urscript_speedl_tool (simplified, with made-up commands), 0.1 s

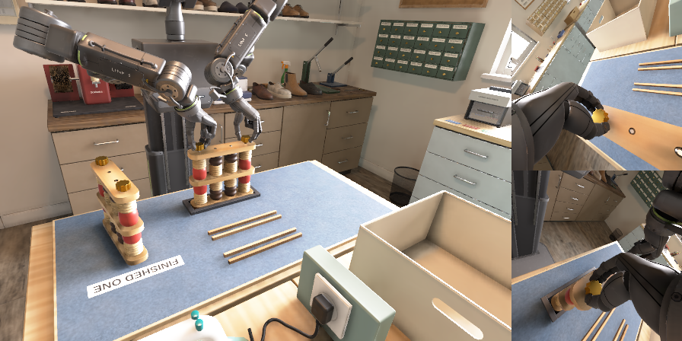R -143 314 769, -5 100 -6, 58 8 81, 21, tips 12 21 104, 20 54 105, 5 55 106, -8 33 54, -18 33 49. L -14 314 845, -7 100 1, -99 -7 10, 20, tips 15 -23 104, 20 -55 105, 5 -55 105, -8 -34 54, -18 -33 48. Base. Camera 526, 2 45 89, 100 -5 0

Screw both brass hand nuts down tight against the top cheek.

right: speedl(in_tool([0.007, 0.010, -0.001, 0.04, 0.14, 1.96]), a=5)
right: rq_move(239)
right: set_thumb([-0.010, -0.003, -0.002])
right: set_index([0.000, 0.000, 0.000])
right: set_middle([-0.002, -0.014, 0.001])
right: set_ring([0.000, 0.000, 0.000])
right: set_little([0.008, 0.001, -0.010])
left: speedl(in_tool([0.000, 0.000, 0.000, -0.05, -0.10, 1.96]), a=5)
left: rq_move(239)
left: set_thumb([0.000, 0.000, 0.000])
left: set_index([0.000, 0.000, 0.000])
left: set_middle([0.000, 0.000, 0.000])
left: set_ring([0.000, 0.000, -0.015])
left: set_little([-0.004, 0.000, -0.014])
set_base([0.000, 0.000, 0.00])
